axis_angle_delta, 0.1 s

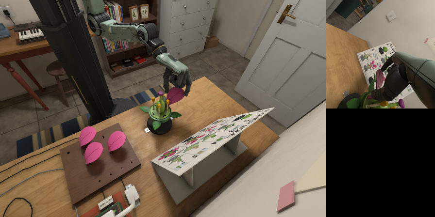R 568 -277 1010, 13 -42 -90, 95 -21 24, 45, tips 19 13 149, 20 100 150, 8 54 76, -13 51 67. Base. Camera 591 -754 1470, -10 62 -78, 98 21 4

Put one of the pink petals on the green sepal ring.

position: 0.0 0.0 0.0; gripper: 4.5; thumb: -0.1 -0.1 0.0; index: 0.0 0.1 0.0; middle: 0.0 0.0 0.0; ring: 0.0 -0.1 0.1
base: 0.0 0.0 0.0
